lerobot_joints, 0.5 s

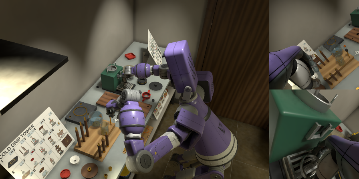R joints 104 39 -85 50 47 -67 78, 679 -413 63, -1 0 -100, 58 -82 -1, 59, tips 15 9 124, 24 83 125, 6 84 125, -10 43 56. L joints 133 72 -60 125 92 -97 44, 419 251 401, 0 0 -100, -99 15 0, 15, tips 15 -32 124, 24 -62 126, 6 -62 125, -10 -40 66. Torso joints 389. Base. Camera -16 1030 1313, 30 -71 -64, -92 -39 1
{"right_j1.pos": 103.5, "right_j2.pos": 38.5, "right_j3.pos": -85.1, "right_j4.pos": 49.9, "right_j5.pos": 47.0, "right_j6.pos": -66.6, "right_j7.pos": 77.8, "right_grip.pos": 62, "right_thumb_x.pos": 15.1, "right_thumb_y.pos": 9.0, "right_thumb_z.pos": 124.4, "right_index_x.pos": 24.0, "right_index_y.pos": 82.9, "right_index_z.pos": 125.4, "right_middle_x.pos": 6.2, "right_middle_y.pos": 83.7, "right_middle_z.pos": 125.3, "right_ring_x.pos": -9.9, "right_ring_y.pos": 42.8, "right_ring_z.pos": 55.8, "left_j1.pos": 133.4, "left_j2.pos": 72.0, "left_j3.pos": -60.0, "left_j4.pos": 124.5, "left_j5.pos": 92.3, "left_j6.pos": -96.7, "left_j7.pos": 44.2, "left_grip.pos": 16, "left_thumb_x.pos": 14.7, "left_thumb_y.pos": -31.5, "left_thumb_z.pos": 124.0, "left_index_x.pos": 23.6, "left_index_y.pos": -62.1, "left_index_z.pos": 125.6, "left_middle_x.pos": 6.0, "left_middle_y.pos": -61.8, "left_middle_z.pos": 125.1, "left_ring_x.pos": -9.9, "left_ring_y.pos": -40.2, "left_ring_z.pos": 66.2, "t1.pos": 388.6, "forward.pos": 0.0, "left.pos": 0.0, "turn_left.pos": 0.0}

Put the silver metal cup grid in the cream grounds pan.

{"right_j1.pos": 102.8, "right_j2.pos": 38.3, "right_j3.pos": -85.1, "right_j4.pos": 49.5, "right_j5.pos": 46.4, "right_j6.pos": -65.8, "right_j7.pos": 78.4, "right_grip.pos": 47, "right_thumb_x.pos": 16.0, "right_thumb_y.pos": 23.8, "right_thumb_z.pos": 123.2, "right_index_x.pos": 23.6, "right_index_y.pos": 75.4, "right_index_z.pos": 125.5, "right_middle_x.pos": 6.1, "right_middle_y.pos": 76.1, "right_middle_z.pos": 124.2, "right_ring_x.pos": -9.9, "right_ring_y.pos": 42.5, "right_ring_z.pos": 56.0, "left_j1.pos": 133.3, "left_j2.pos": 72.1, "left_j3.pos": -60.0, "left_j4.pos": 124.5, "left_j5.pos": 92.3, "left_j6.pos": -96.7, "left_j7.pos": 44.2, "left_grip.pos": 16, "left_thumb_x.pos": 14.6, "left_thumb_y.pos": -31.7, "left_thumb_z.pos": 124.0, "left_index_x.pos": 23.6, "left_index_y.pos": -62.1, "left_index_z.pos": 125.6, "left_middle_x.pos": 6.0, "left_middle_y.pos": -61.7, "left_middle_z.pos": 125.0, "left_ring_x.pos": -9.9, "left_ring_y.pos": -40.2, "left_ring_z.pos": 66.3, "t1.pos": 388.7, "forward.pos": 0.0, "left.pos": 0.0, "turn_left.pos": 0.0}
